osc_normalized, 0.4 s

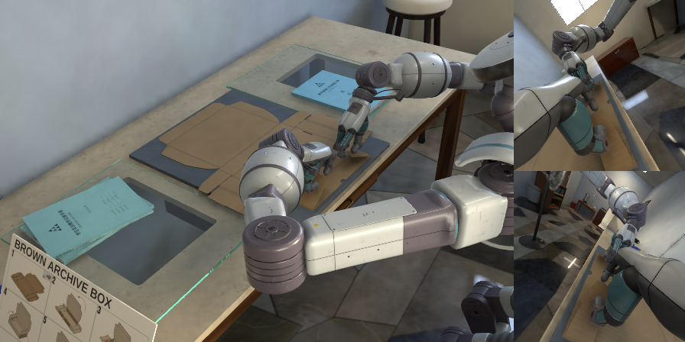R 613 -76 51, 1 22 -97, 0 97 22, 22, tips 24 29 133, 25 89 135, 9 55 93. L 614 76 51, 1 -21 -98, 0 98 -21, 22, tips 24 -29 133, 25 -89 136, 8 -54 93. Base. Camera -128 1264 1102, 51 -63 -59, -79 -61 -4

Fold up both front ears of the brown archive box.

[-0.002, -0.002, -0.001, 0.025, 0.010, 0.002, 0.60, 0.006, -0.009, -0.002, 0.000, 0.000, 0.000, 0.000, 0.000, 0.000, 0.002, 0.001, 0.007, -0.041, 0.006, -0.003, 0.61, 0.000, 0.010, -0.002, 0.000, 0.000, 0.000, 0.000, 0.000, 0.000, 0.000, 0.000, 0.000]
